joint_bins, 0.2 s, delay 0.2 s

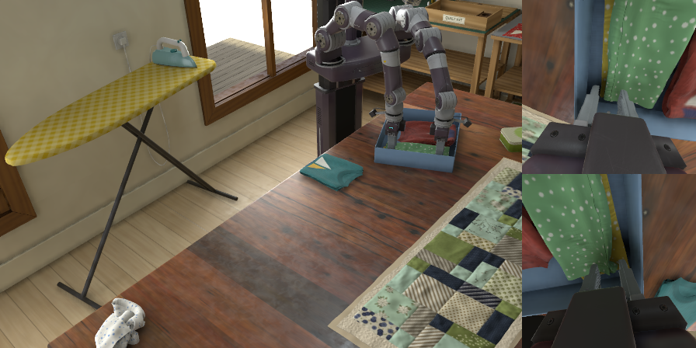R joints -10 43 37 87 -1 12 -31, 424 -127 64, 1 0 -100, 66 -75 1, 34. L joints -21 76 13 44 0 47 -118, 564 -2 63, 1 0 -100, -66 75 0, 34. Torso joints 813. Base. Camera 1857 -1351 1214, -76 33 -56, 45 89 -9

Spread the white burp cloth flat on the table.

125 103 125 145 128 138 130 93 128 99 135 150 128 128 128 93 128 128 128 128
